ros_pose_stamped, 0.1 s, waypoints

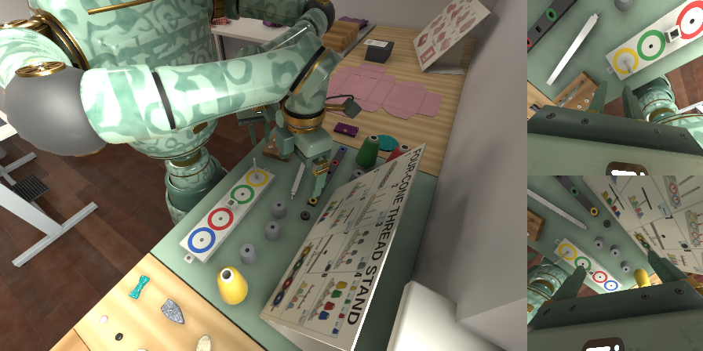R 528 -71 243, 0 0 -100, 86 -51 0, 110. L 340 54 158, 1 -1 -100, -71 -71 0, 28. Base. Camera 668 -369 604, -41 52 -75, 83 56 -6
right_pose: {position: {x: 0.5283, y: -0.0710, z: 0.2433}, orientation: {x: 0.868, y: 0.497, z: -0.002, w: 0.001}}
right_gripper: {position: 0.1100}
left_pose: {position: {x: 0.3398, y: 0.0540, z: 0.1581}, orientation: {x: 0.923, y: -0.384, z: 0.006, w: 0.001}}
left_gripper: {position: 0.0277}
base: {forward: 0.0000, left: 0.0000, turn_left: 0.000}

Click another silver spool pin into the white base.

right_pose: {position: {x: 0.5282, y: -0.0697, z: 0.2437}, orientation: {x: 0.868, y: 0.497, z: -0.002, w: 0.002}}
left_pose: {position: {x: 0.3451, y: 0.1290, z: 0.1705}, orientation: {x: 0.923, y: -0.384, z: 0.000, w: 0.001}}
left_gripper: {position: 0.0317}
base: {forward: 0.0002, left: 0.0003, turn_left: 0.000}
